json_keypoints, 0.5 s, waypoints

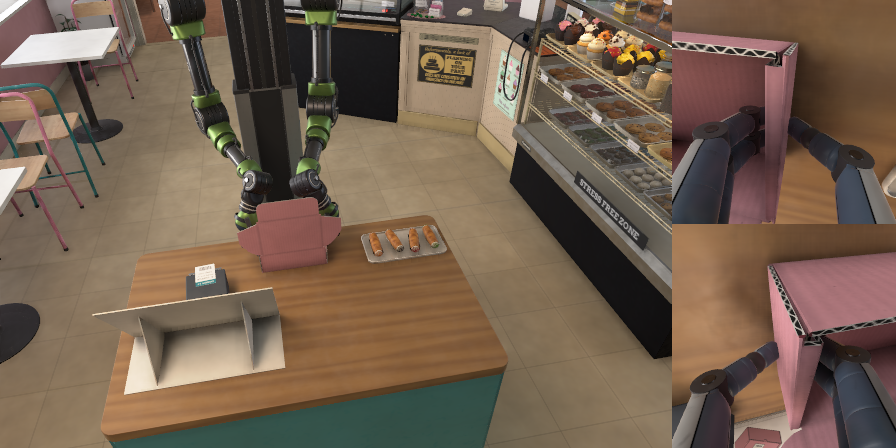R 515 -84 32, 35 21 -92, -7 98 19, 3, tips 0 -11 144, 12 9 146, -12 9 146. L 517 128 33, 11 -13 -98, 2 99 -13, 3, tips 0 10 144, 12 -11 145, -12 -10 146. Base. Camera 1808 10 1123, -78 10 -62, 16 99 -4
{"right": {"points": [473.3, -109.1, 141.5, 515.5, -95.6, 29.4, 513.9, -73.1, 33.9], "thumb": [0.0, -11.3, 143.9], "index": [11.5, 8.7, 146.1], "middle": [-11.5, 8.8, 145.5]}, "left": {"points": [503.9, 143.7, 150.8, 517.5, 139.2, 31.1, 517.0, 116.4, 34.1], "thumb": [0.0, 9.7, 144.4], "index": [11.5, -10.5, 145.4], "middle": [-11.5, -10.2, 146.0]}, "base": [0.0, 0.0, 0.000]}

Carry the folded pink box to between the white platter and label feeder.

{"right": {"points": [472.8, -109.5, 140.8, 515.2, -99.8, 27.9, 513.0, -69.5, 33.9], "thumb": [0.0, -16.2, 144.3], "index": [11.5, 13.3, 146.7], "middle": [-11.5, 13.5, 146.2]}, "left": {"points": [503.1, 144.1, 150.2, 517.0, 143.6, 30.0, 516.3, 112.8, 34.1], "thumb": [0.0, 14.6, 144.9], "index": [11.5, -15.1, 146.1], "middle": [-11.5, -14.9, 146.7]}, "base": [0.0, 0.2, 0.000]}
